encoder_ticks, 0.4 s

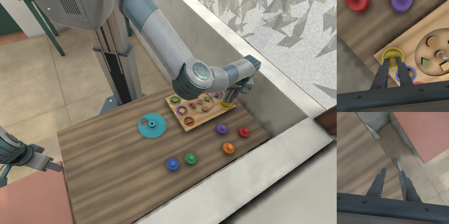R joints 75 0 -100 62 -99 75 -113, 657 73 99, 0 0 -100, -5 -100 0, 38. L joints 66 42 124 92 109 74 52, 106 775 66, 0 0 -100, 24 -97 0, 22. Torso joints 892. Base. Camera 681 547 804, -49 -9 -87, -23 97 3
2907,2048,915,2755,923,2899,766,38,2802,2531,3455,3091,3286,2889,2642,22,892,0,0,2048

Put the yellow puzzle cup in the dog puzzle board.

2907,2048,915,2755,923,2899,766,38,2797,2531,3464,3085,3289,2884,2644,18,892,0,0,2048
